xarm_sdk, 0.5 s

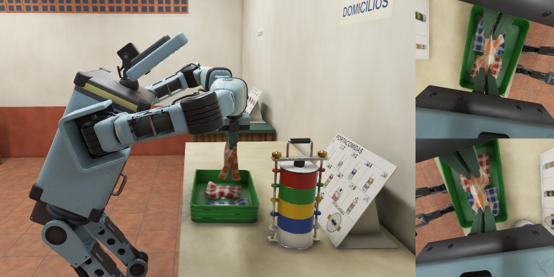R 485 -74 250, 4 21 -98, 100 -8 3, 4. L 486 8 252, 2 -21 -98, -100 9 -4, 4. Base. Camera 293 -1221 580, 8 96 -25, 100 -9 0
right.set_servo_cartesian([484.6, -73.7, 249.6, 178.5, -12.2, 85.7])
right.set_gripper_position(29)
left.set_servo_cartesian([486.4, 8.1, 251.7, -177.7, -11.8, -95.5])
left.set_gripper_position(30)
base.move(0.0, 0.0, 0.0)

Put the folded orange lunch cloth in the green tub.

right.set_servo_cartesian([483.7, -122.6, 222.8, 168.7, -11.9, 86.8])
right.set_gripper_position(43)
left.set_servo_cartesian([487.0, -40.7, 223.0, -168.3, -11.8, -98.1])
left.set_gripper_position(0)
